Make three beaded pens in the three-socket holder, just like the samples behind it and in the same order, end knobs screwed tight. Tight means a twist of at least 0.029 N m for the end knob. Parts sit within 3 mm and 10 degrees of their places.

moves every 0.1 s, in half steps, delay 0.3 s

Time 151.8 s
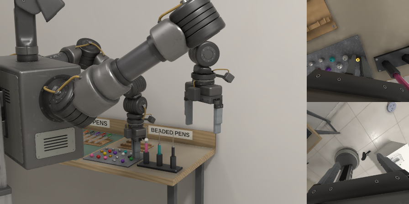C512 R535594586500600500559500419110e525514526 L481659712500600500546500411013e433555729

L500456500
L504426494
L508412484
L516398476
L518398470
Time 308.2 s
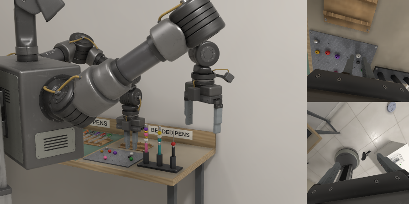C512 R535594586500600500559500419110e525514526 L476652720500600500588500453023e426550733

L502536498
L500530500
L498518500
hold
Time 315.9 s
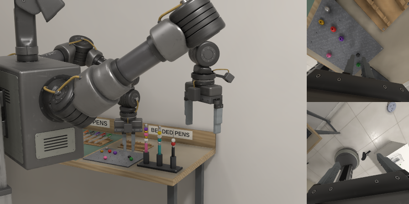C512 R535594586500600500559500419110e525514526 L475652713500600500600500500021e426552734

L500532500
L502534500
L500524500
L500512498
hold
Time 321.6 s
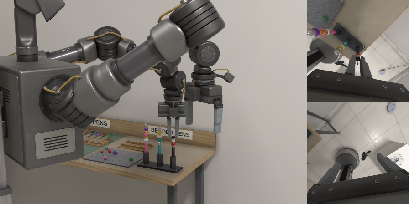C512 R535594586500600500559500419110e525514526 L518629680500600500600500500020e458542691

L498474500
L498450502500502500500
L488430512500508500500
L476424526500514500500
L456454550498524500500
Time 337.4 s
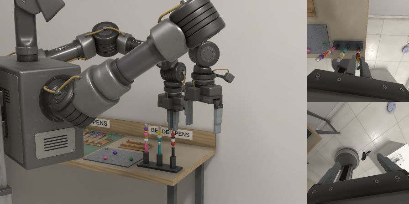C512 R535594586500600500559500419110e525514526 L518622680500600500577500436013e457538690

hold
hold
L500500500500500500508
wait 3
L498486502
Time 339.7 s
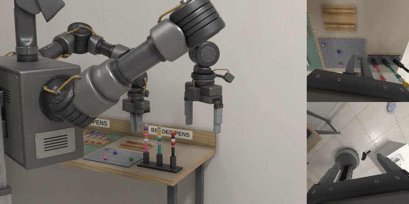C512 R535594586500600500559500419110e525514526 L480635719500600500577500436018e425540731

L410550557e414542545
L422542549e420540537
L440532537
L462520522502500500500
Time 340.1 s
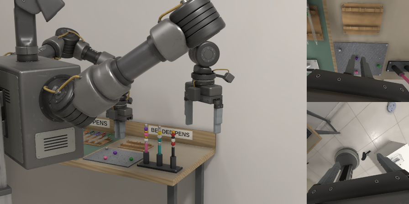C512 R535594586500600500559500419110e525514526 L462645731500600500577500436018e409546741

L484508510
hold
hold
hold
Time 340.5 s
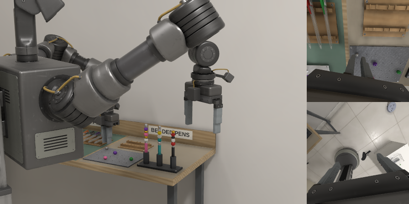C512 R535594586500600500559500419110e525514526 L449652739500600500577500436018e396552747

L502516500
L504530500
L502536500
L502530502
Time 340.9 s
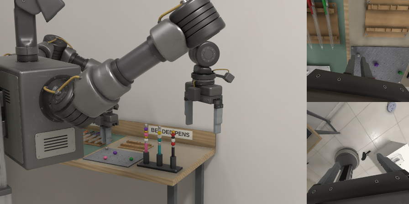C512 R535594586500600500559500419110e525514526 L449652739500600500577500436018e396552747

L500520500
hold
hold
L500500500500500500492
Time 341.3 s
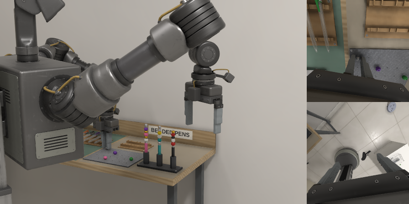C512 R535594586500600500559500419110e525514526 L449658739500600500576500436018e398556747

hold
hold
hold
hold
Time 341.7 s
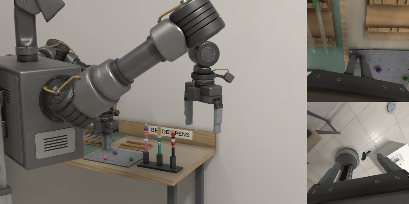C512 R535594586500600500559500419110e525514526 L449659739500600500576500436012e398557747

L498500500500500500497
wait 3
L500478500500498500500
L504456498500496500500
L522434486500490500500
L542430470500484500500
L562430455500478500500e552456476
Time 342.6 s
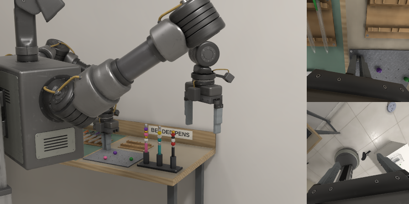C512 R535594586500600500559500419110e525514526 L449657739500600500577500436011e397555747

L574438447500476500500e564458469
L578440445500476500500
L578442443500476500500
L578442443498476500500
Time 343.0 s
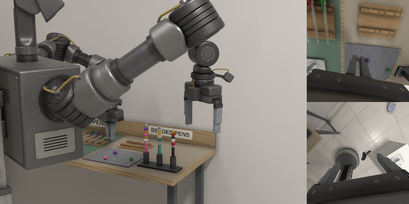C512 R535594586500600500559500419110e525514526 L456645734500600500583500444011e402549744

L578444443498476500500
L577446441500476500500e572460443
L577450439500476502500e573454433
L577454435500476500500e571460429
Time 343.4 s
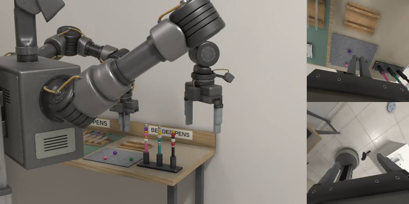C512 R535594586500600500559500419110e525514526 L472633723500600500591500458011e416542737

L579458433500474500500e569480431
L577466429500472500500e567482425
L577470427500468500500e567482417
L575476423500466500500e565490415
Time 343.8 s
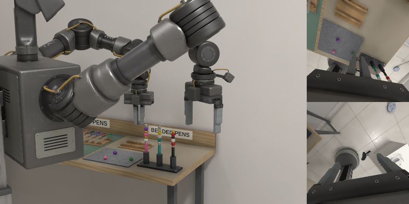C512 R535594586500600500559500419110e525514526 L487623711500600500597500474011e430535725

L575480421500466500500e563500411
L569490421500466500500e559500407
L563494427500468498500e551502412
L549496442500474498500e539508430
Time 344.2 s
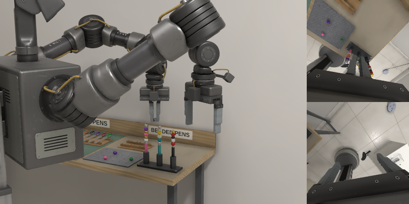C512 R535594586500600500559500419110e525514526 L503617697500600500600500495011e444532709

L536498458500482498500
L518500478
L506500492
L500500500500500500500
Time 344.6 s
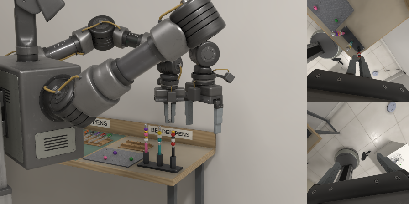C512 R535594586500600500559500419110e525514526 L516615683500600500599500517011e454532692

hold
hold
L498510502
L496520504
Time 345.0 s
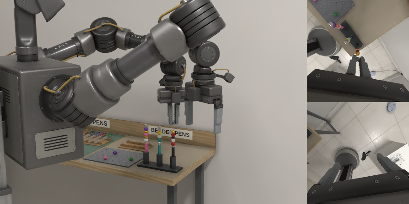C512 R535594586500600500559500419110e525514526 L518615680500600500598500521011e456534688

L496526504
L498522504
L500518502
L500512500
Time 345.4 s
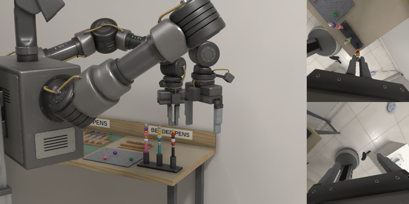C512 R535594586500600500559500419110e525514526 L518617680500600500598500521011e456535689

L500506500
hold
hold
L500502500500526500500
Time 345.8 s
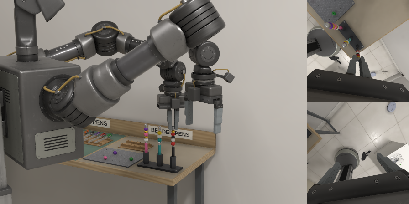C512 R535594586500600500559500419110e525514526 L518621681500600500598500521011e457537690

L500500500500554500500
L500500498500586500500
L500500498500606500500
L500500498502618500500
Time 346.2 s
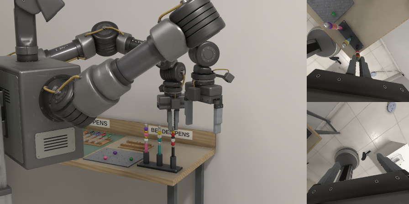C512 R535594586500600500559500419110e525514526 L518621681500600500599500516011e457537690

L500500500502620500500e498488492
L500500500500620500500e500496496
L502500500498622500500e500504502
L500500500500620500500e500502500
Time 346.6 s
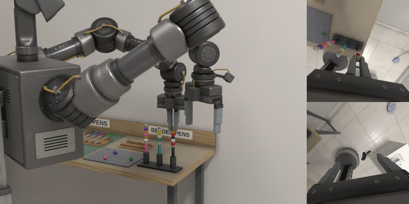C512 R535594586500600500559500419110e525514526 L518621680500600500587500450011e456533688

L500502500500622498500e500500502
L500502500500620498500e500500502
L500502500500620500500e500500500
L500502500500622500500e500498498
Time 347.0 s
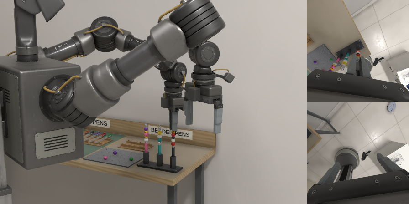C512 R535594586500600500559500419110e525514526 L518621680500600500523500403011e456533687

L500502500500622500500e500498498
L498502500500622500500e500500500
L498502500500622500500e500500500
L498502500500622500500e500502502
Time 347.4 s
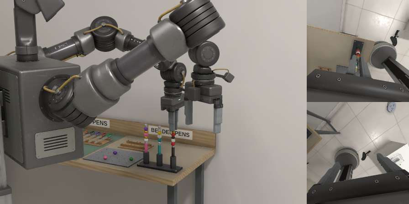C512 R535594586500600500559500419110e525514526 L518621680500600500444500417011e456532687

L498502500500618500500
L498502500500600500500
L498502500500578500500
L500502500500546500500
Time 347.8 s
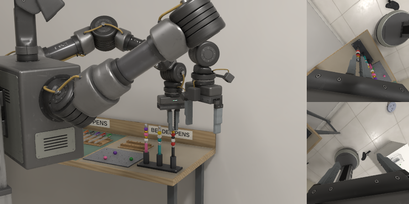C512 R535594586500600500559500419110e525514526 L518621680500600500400500496011e456532687

hold
hold
hold
L498502500500500500508
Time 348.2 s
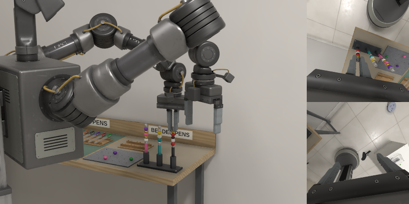C512 R535594586500600500559500419110e525514526 L518621680500600500408500540011e456530686

hold
hold
hold
L500498500500484500500
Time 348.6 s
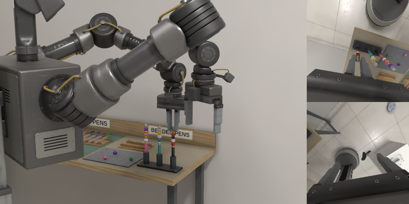C512 R535594586500600500559500419110e525514526 L518622680500600500409500542019e456530685

L500498500500458500500
L500500502500426500500
L500500502500398500500
L500500502500380500500
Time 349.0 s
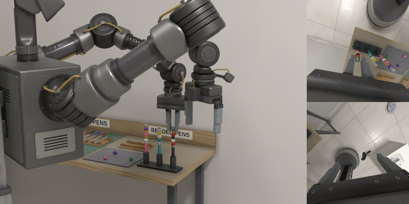C512 R535594586500600500559500419110e525514526 L518622680500600500406500535019e456530686

L500500500500372500500
L500500500500370500500
L500500500500372500500
L500500500500372500500e502514504
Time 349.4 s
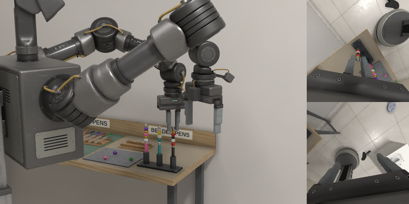C512 R535594586500600500559500419110e525514526 L518622680500600500406500466019e456534688

L500500500500372500500e500502500
L500498500500372500500e500498498
L498498498498372500500e502500500
L498500500498372500500e502500500
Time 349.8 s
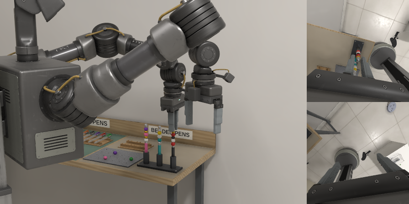C512 R535594586500600500559500419110e525514526 L518622680500600500477500403019e457538690

L500500500500372500500e500500500
L500500500500372500500e502500498
L500500500500372500500e500498498
L500500500500370500500e500502500
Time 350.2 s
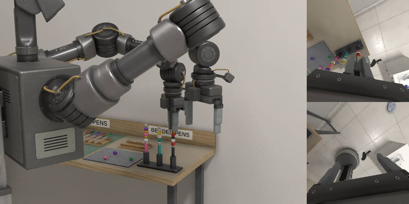C512 R535594586500600500559500419110e525514526 L518622680500600500550500414019e457538691

L500500500500370502500e502504496
L498500500498370502500e502502498
L498500500500372500500e500496498
L500500500500372500500e498496500
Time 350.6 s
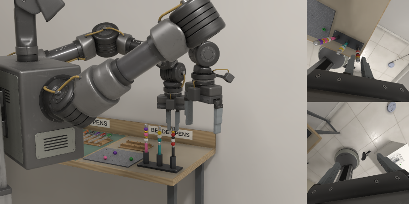C512 R535594586500600500559500419110e525514526 L518622680500600500600500495019e457539690

L500500500500372500500e500498498
L500500500500370500500e500504502
L500500500500372500500e500502502
L500500500498372500500e500500502
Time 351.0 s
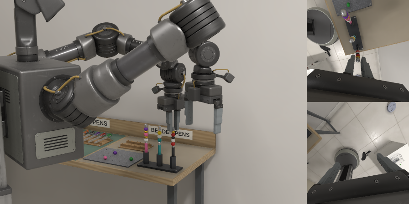C512 R535594586500600500559500419110e525514526 L518622680500600500575500566019e457538690

L500498500498372500500
L498500500500384500500e500504502
L498500500500402500500
L500500500500436500489
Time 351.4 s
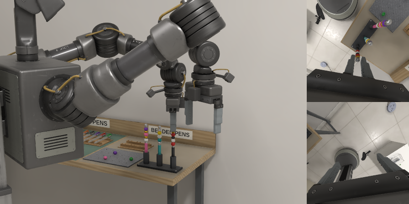C512 R535594586500600500559500419110e525514526 L518622680500600500498500600019e457538690

L500498500500468500500
hold
hold
hold
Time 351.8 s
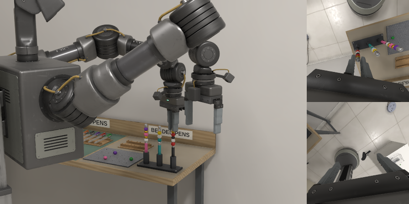C512 R535594586500600500559500419110e525514526 L518622680500600500442500581012e458540691

L498500500500500500496
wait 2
L500500500500528500500
L500500500500558500500
L500500500500592500500e496476490
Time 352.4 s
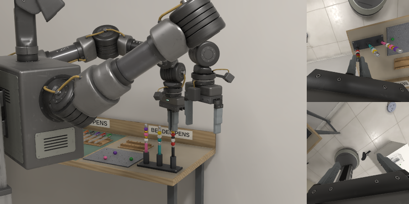C512 R535594586500600500559500419110e525514526 L518622680500600500442500581011e457540691

L500500500500614500500
L498500500500624500500
L498500500500628500500
L498500502502628500500
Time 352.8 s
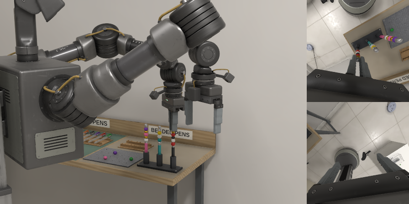C512 R535594586500600500559500419110e525514526 L518622680500600500473500596011e457538690

L500500502502628500500e498488492
L500500500500628500500e500498498
L500500500500628500500e500502500
L500500502500628500500e500500500
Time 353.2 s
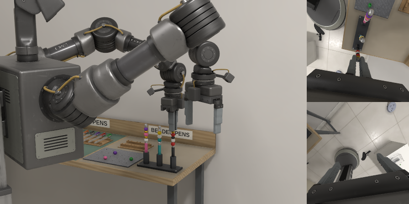C512 R535594586500600500559500419110e525514526 L518622680500600500555500583011e456533688

L500500500500628500500e500502500
L500500500500628500500e500500500
L500500500502628498500e500502502
L500500500500630498500e498500504
